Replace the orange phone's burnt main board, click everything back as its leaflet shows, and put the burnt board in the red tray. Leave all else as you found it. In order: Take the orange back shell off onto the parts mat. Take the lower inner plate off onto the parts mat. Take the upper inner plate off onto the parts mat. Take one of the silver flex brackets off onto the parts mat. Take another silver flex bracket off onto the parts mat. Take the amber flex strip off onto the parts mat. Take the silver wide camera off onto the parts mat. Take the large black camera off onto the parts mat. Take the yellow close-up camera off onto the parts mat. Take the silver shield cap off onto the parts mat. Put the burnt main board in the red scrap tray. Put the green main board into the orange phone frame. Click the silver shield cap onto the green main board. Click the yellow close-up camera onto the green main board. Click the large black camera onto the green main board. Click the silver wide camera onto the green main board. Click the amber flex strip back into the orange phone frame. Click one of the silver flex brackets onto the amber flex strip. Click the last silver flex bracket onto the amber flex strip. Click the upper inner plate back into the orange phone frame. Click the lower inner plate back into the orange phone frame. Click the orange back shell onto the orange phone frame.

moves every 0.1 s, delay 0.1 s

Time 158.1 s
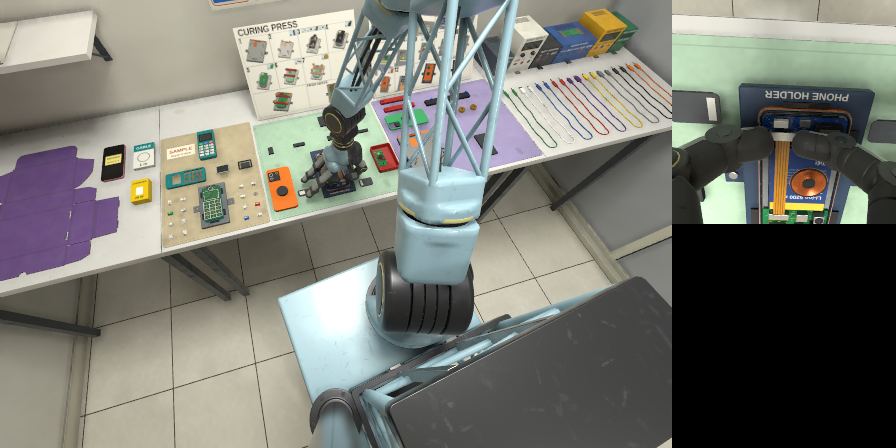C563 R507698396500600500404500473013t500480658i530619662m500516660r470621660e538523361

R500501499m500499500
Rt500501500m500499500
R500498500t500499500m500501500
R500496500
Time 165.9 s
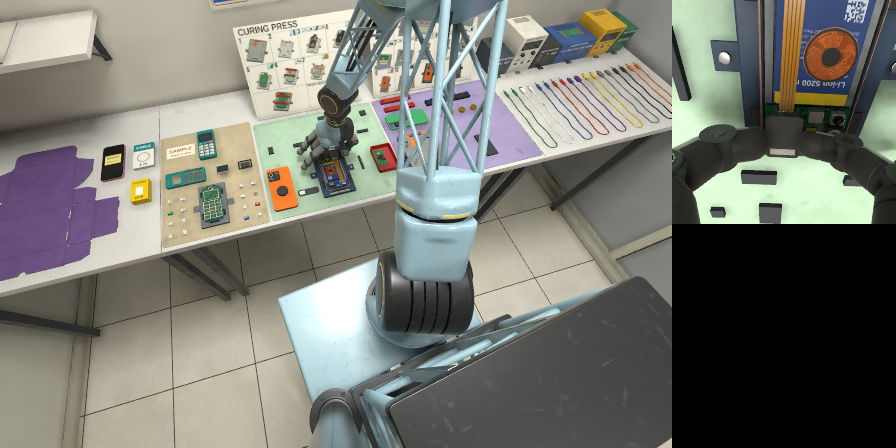C563 R500696424495599516404499473022t500476658i530611667m500521660r470610668e538527366

hold
hold
R501502500
R500503500
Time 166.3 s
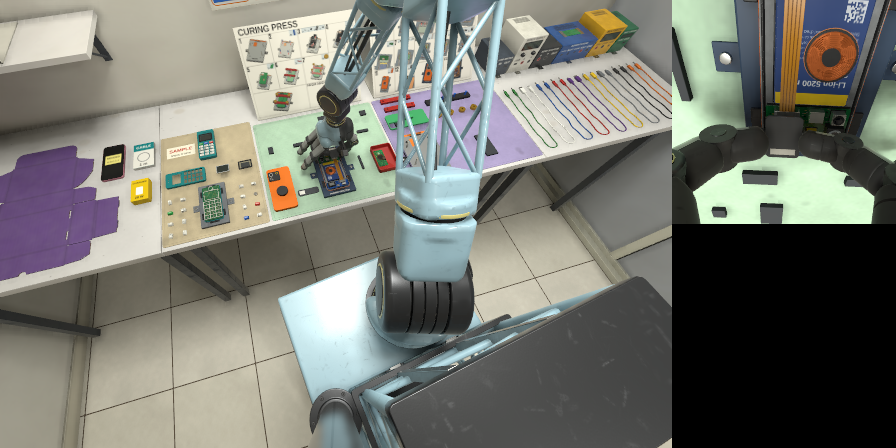C563 R500696424495599516404500473022t500476658i530611667m500521660r470610668e536527366

R500504500
R500503500
Ri500499501
hold
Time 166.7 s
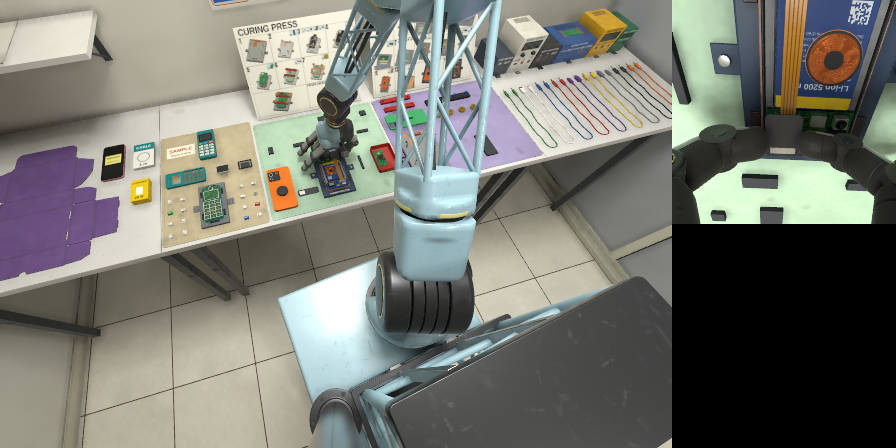C563 R500698424495599516404500473022t500476658i530611668m500521660r470610668e535528367

hold
Rt500501500m500499500
R500501500t500501500i500501499m500499500
Rt500499500m500501500
hold
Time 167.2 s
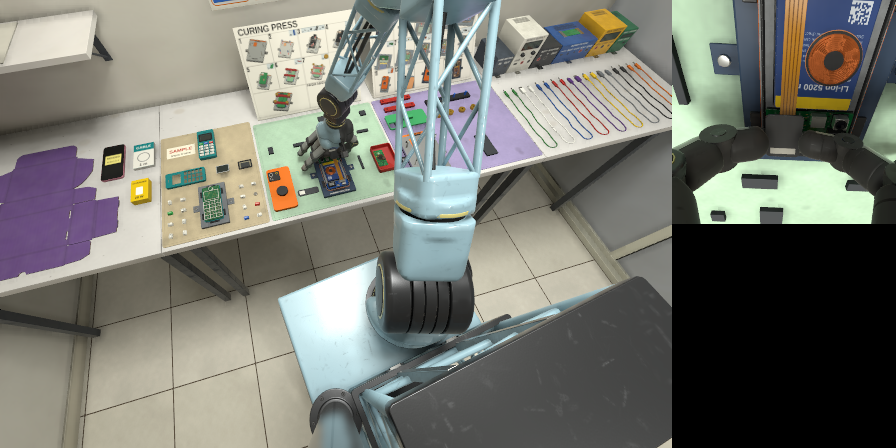C563 R500698424495599516404500473022t500476658i530611668m500522660r470610668e535528367

Rt500498500m500502500
Rt500498500m500503500
Rt500496500m500505500
Rm500505501
Rm500505501
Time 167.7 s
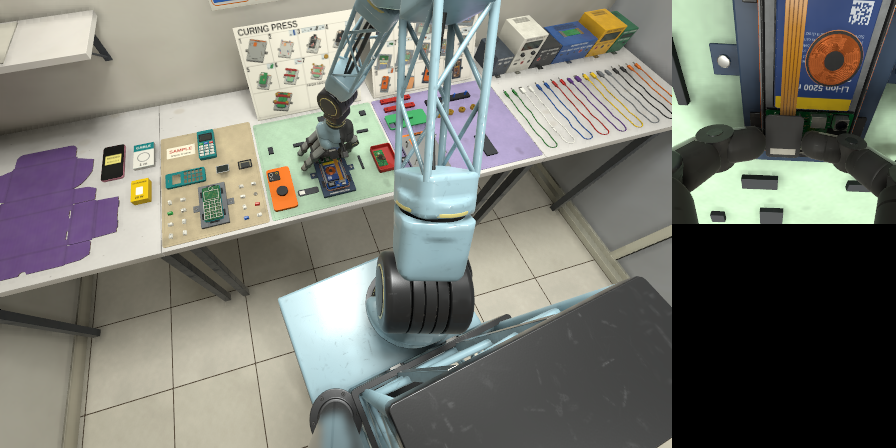C563 R500698424495599516404500473028t500473658i530611667m500525659r470610668e535528367

hold
R500499500498500499500
R500496501494500498500
R501495502490500497500m500501500
R502496503488500497500i500506496m500499500r500507495
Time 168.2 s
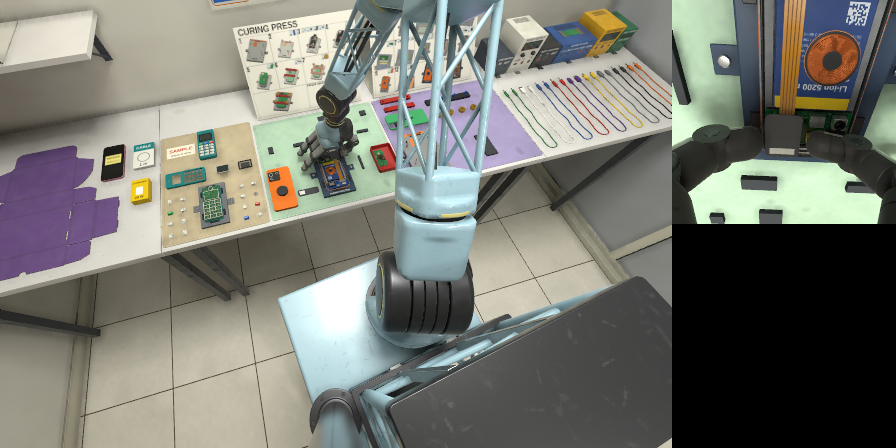C563 R500697424497599513404501473033t500471658i530611667m500528660r470610668e538529368

R506498504490500498500i500509493m500498500r500510492
R514499506494500499500i500510492r500511491
R516501506i500507494r500508494
R510505503i500505496r500505496
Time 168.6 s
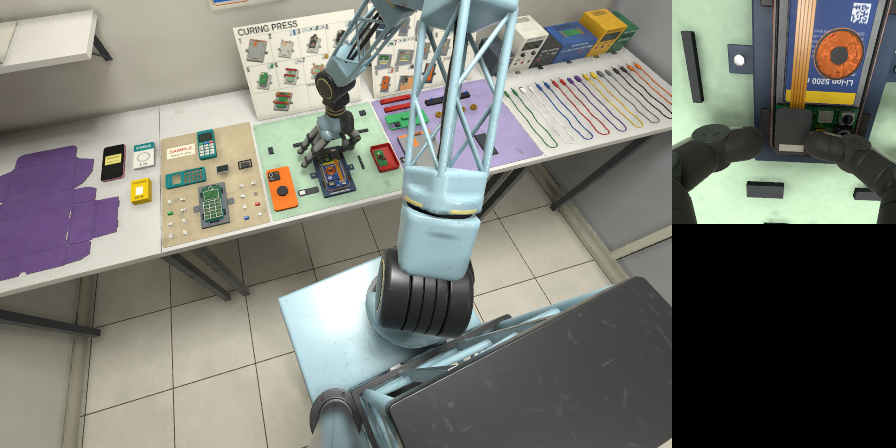C563 R504696425500600500404500472032t500471658i530621660m500527660r470620660e548534372

R503507501
R501507500r500501499
R501506500
R501508500
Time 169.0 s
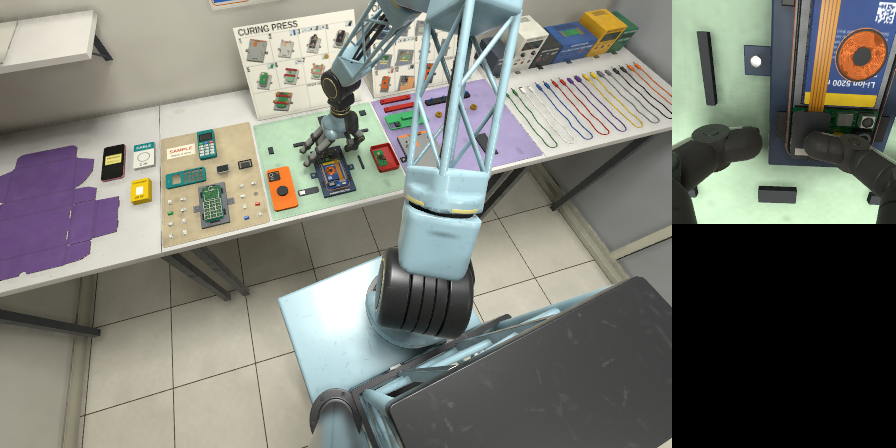C563 R505698426500600500404500472032t500471658i530624657m500526659r470624658e548535373

R501508500
Rm500501504
Rm500502505
R502506501
